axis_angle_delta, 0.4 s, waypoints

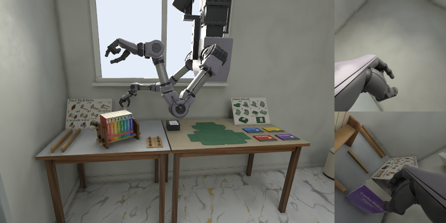R 651 -509 995, 6 -21 -98, 99 16 3, 36, tips 15 21 125, 23 72 125, 5 72 125, -11 40 66, -27 37 60. L 578 315 1442, 78 11 -62, -63 11 -77, 12, tips 15 -27 124, 22 -65 125, 5 -43 74, -11 -40 66, -27 -38 59. Base. Camera 375 1206 1438, -8 -96 -28, -100 8 2

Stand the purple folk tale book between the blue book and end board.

right position: 0.0 0.1 -2.8; rotation: -0.60 -0.80 0.01 0.5; gripper: 3.6; thumb: 0.0 0.0 0.0; index: 0.0 0.0 0.0; middle: 0.0 0.0 0.0; ring: 0.0 0.0 0.0; little: 0.0 0.0 0.0
left position: 0.0 0.0 0.0; gripper: 1.3; index: 0.0 0.0 0.1; middle: 0.0 0.0 0.0; ring: 0.0 0.0 -0.1; little: 0.0 0.0 -0.1
base: 0.0 0.0 0.0
